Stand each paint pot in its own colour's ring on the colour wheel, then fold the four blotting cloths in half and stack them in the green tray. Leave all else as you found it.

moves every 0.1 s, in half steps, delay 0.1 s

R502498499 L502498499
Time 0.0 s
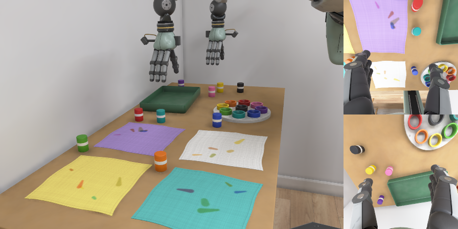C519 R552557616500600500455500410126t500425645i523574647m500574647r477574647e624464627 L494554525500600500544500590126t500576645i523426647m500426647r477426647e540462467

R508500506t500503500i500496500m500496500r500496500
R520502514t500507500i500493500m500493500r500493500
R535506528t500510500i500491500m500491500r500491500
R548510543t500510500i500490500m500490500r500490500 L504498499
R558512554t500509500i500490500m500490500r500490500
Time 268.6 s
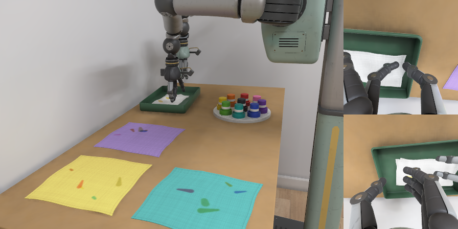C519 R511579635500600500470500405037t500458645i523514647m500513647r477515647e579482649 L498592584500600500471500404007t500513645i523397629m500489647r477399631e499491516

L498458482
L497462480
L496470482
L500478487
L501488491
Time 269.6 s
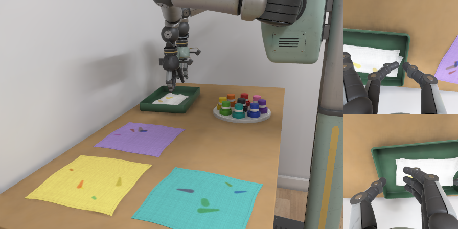C519 R511579635500600500470500405037t500458645i523514647m500513647r477515647e579482649 L497582580500600500471500404007t500513644i523397629m500489647r477399631e497485510

B506522500
B508531500
B507529500
B505516500
hold
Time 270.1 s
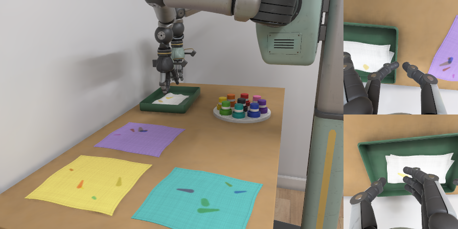C519 R502579624501600501470501405037t500458645i523514647m500513647r477515647e570482640 L488583569500600500471500404007t500513644i523397629m500489647r477399631e488485501

hold
hold
hold
hold
hold
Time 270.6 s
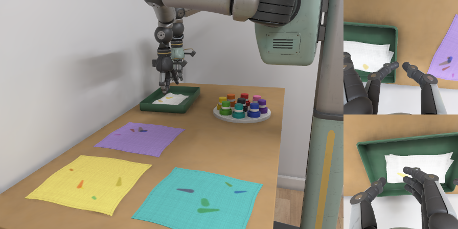C519 R504579627500600500469500405037t500458645i523514647m500513647r477515647e571482641 L490582572500600500470499404007t500513644i523397629m500489647r477399631e489485502

hold
hold
hold
R501498491500496500500t500511500i500521505m500510500r500521505 L500498494500504500500t500501501m500499500
R496498482500494500500t500510500i500581488m500519500r500581488 L494498483500508500500t500505501m500495500e500486494
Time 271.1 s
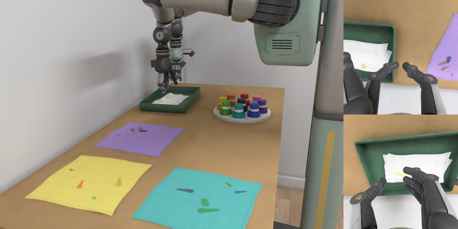C519 R503579626500600500470500405038t500458645i523515647m500513647r477515647e571482640 L489582571500600500470500405007t500513644i523397629m500489647r477399631e489485501

R493498473500490500500t500504500i500575487m500520500r500574488 L491498473500512500500t500508500m500492500e497478486
R493496467500486500500t500497500i500551483m500517500r500557479 L492496469500516500500t500511500m500489500e496478482
R493496460500482500500 L490496463502518499500t500512500m500489500
R491498454500480500500i500512491r500511491 L487498456500522500500t500512500m500488500
R488498445500476500500t500498500i500509493r500505495 L483496449500528500500t500512500m500488500
